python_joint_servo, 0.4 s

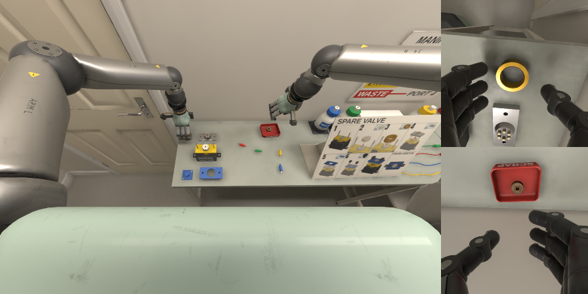R joints 107 48 -118 107 -62 -13 50, 597 -276 169, 36 -3 -93, -9 99 -6, 35, tips 0 -27 145, 23 25 146, 0 26 147, -23 25 146. L joints 95 22 -125 80 -59 11 -31, 581 179 50, -3 1 -100, 100 1 -3, 63, tips 0 41 145, 23 -39 146, 0 -40 146, -23 -40 146. Torso joints 874. Base. Head 0 60. Camera 123 -1 683, 50 0 -87, 0 -100 0
right.servo_j([1.863, 0.846, -2.062, 1.871, -1.078, -0.222, 0.880])
right.gripper.move(0.035)
right.move_thumb(0.000, -0.027, 0.145)
right.move_index(0.023, 0.025, 0.146)
right.move_middle(0.000, 0.026, 0.147)
right.move_ring(-0.023, 0.025, 0.146)
left.servo_j([1.663, 0.392, -2.180, 1.397, -1.037, 0.200, -0.532])
left.gripper.move(0.063)
left.move_thumb(0.000, 0.041, 0.145)
left.move_index(0.023, -0.039, 0.146)
left.move_middle(0.000, -0.040, 0.146)
left.move_ring(-0.023, -0.040, 0.146)
torso.move(0.874)
base.move(0.000, 0.000, 0.000)
head.move(0.000, 1.048)

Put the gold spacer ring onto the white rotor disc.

right.servo_j([1.863, 0.846, -2.061, 1.870, -1.079, -0.221, 0.880])
left.servo_j([1.646, 0.392, -2.183, 1.394, -1.023, 0.185, -0.533])
left.gripper.move(0.060)
left.move_thumb(0.000, 0.038, 0.145)
left.move_index(0.023, -0.037, 0.146)
left.move_middle(0.000, -0.038, 0.146)
left.move_ring(-0.023, -0.038, 0.146)
head.move(-0.002, 1.046)
